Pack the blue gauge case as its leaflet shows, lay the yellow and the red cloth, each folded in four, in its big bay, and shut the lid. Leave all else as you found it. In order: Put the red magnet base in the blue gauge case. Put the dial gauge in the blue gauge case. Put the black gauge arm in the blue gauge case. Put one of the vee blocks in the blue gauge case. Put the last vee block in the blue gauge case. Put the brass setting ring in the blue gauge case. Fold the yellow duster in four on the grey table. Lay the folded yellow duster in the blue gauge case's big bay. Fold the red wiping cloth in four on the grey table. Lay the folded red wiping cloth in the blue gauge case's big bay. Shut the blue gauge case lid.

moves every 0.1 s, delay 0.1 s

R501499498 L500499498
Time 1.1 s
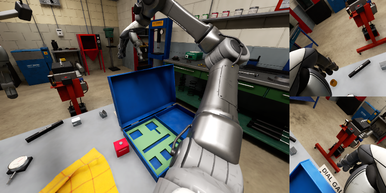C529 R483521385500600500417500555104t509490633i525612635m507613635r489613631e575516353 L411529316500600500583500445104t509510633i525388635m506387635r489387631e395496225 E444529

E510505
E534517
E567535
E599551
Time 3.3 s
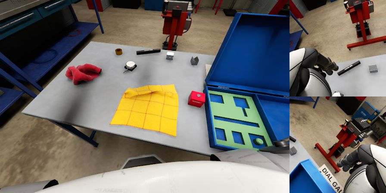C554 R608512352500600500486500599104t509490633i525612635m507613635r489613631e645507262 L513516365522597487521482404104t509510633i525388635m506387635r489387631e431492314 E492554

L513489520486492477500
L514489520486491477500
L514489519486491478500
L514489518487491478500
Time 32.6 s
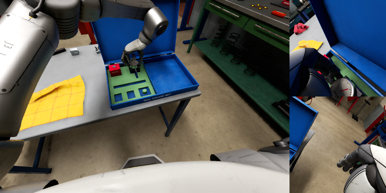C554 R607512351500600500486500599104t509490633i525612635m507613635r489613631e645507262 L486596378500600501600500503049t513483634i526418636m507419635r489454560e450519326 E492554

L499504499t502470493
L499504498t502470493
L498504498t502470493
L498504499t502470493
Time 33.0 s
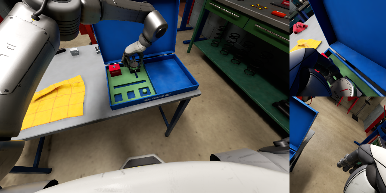C554 R607512351500600500486500599104t509490633i525612635m507613635r489613631e645507262 L486599378499600502600500503049t513483634i526418636m507419635r489454560e449520326 E492554

L499504499t502470493
L500504499t502470493
L499504499t502470493
L499504498t502470493
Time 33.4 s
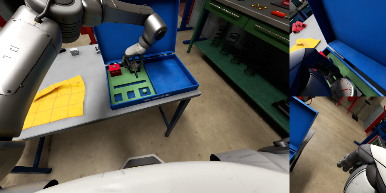C554 R607512351500600500486500599104t509490633i525612635m507613635r489613631e645507262 L486601378499600502600501503049t513483634i526418636m507419635r489454560e450521326 E492554

L499504498t502470493m500513496
L499503499t502470493
L499501499t502470493
Lt502470493
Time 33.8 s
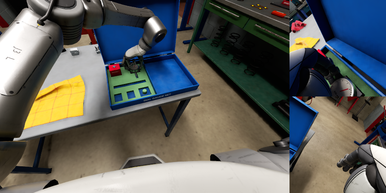C554 R607512351500600500486500599104t509490633i525612635m507613635r489613631e645507262 L485603378499600502600501503049t513483634i526418636m507419635r489454560e450523327 E492554

Lt502470493
Lt502470493
Lt502470493
L499500499t501477496i499512498m500510498
Lt500492499i500504499m500504499
Lt500501500i500499500m500499500
hold
Li499499500
Lt500501500m500499500
Lt500502500i500497500m500497500
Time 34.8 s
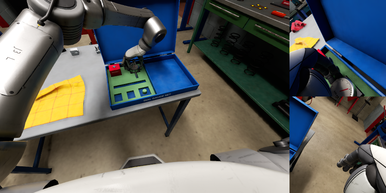C554 R607512351500600500486500599104t509490633i525612635m507613635r489613631e645507262 L485603378499600502600500503053t513485634i526416636m507417636r489454560e450523327 E492554

Lt499505500i500493500m500492500r500501503
Lt499503500i500495500m500494500r500501506
Lt500501500r500501506
Lt500499500r500501506
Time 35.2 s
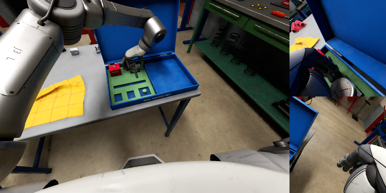C554 R607512351500600500486500599104t509490633i525612635m507613635r489613631e645507262 L485603378499600502600500503063t512489634i526410636m507410636r489455564e450523327 E492554

Lr500501505
Lr500501504
hold
hold
L499496499
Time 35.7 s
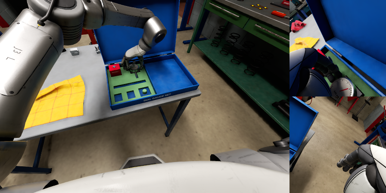C554 R607512351500600500486500599104t509490633i525612635m507613635r489613631e645507262 L485603378499600502600500503062t512488634i526410636m507410636r489456571e450523327 E492554

L499492498
L500485498
L500480497
L500475492
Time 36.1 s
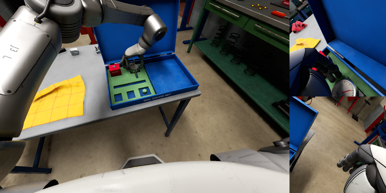C554 R607512351500600500486500599104t509490633i525612635m507613635r489613631e645507262 L486600378500600502600500503062t512488634i526410636m507410636r489456571e449521326 E492554

L500473486
L501473477e496476493
L503475469e498470490
L503478466e498473490
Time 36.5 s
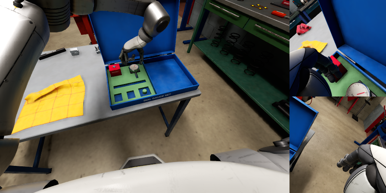C554 R607512351500600500486500599104t509490633i525612635m507613635r489613631e645507262 L486589372500600502600500503062t512488634i526410636m507410636r489456571e447512324 E492554

L503483468e497481492
L502489476e499487494
L500493485e502490496
L499497492
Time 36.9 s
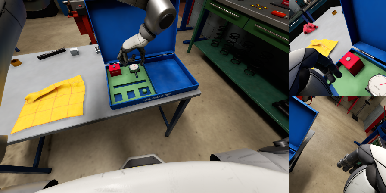C554 R607512352500600500486500599104t509490633i525612635m507613635r489613631e644506262 L488582360500600503600500503062t512488634i526410636m507410636r489456571e445501320 E492554

hold
hold
hold
B500502498
